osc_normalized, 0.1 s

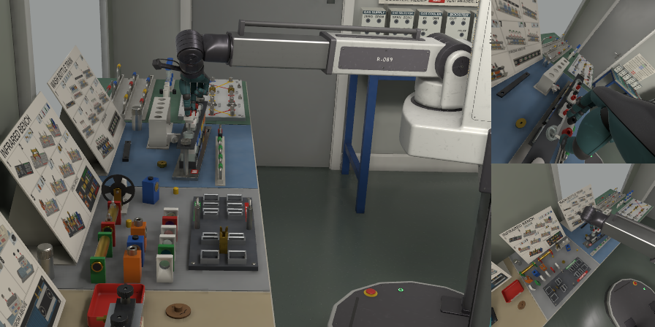R 717 235 185, -1 -1 -100, 22 -98 0, 32, tips 16 22 122, 24 67 123, 7 71 123, -8 29 64, -17 31 58. Base. Camera 61 2127 849, 23 -90 -38, -96 -26 3

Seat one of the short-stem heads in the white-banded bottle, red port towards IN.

[0.006, -0.004, -0.007, 0.000, 0.000, 0.000, 0.63, 0.000, 0.000, 0.000, 0.000, 0.000, 0.000, 0.000, 0.000, 0.000, 0.000, 0.000, 0.000, 0.000, 0.000, 0.000, 0.000, 0.000, 0.000]
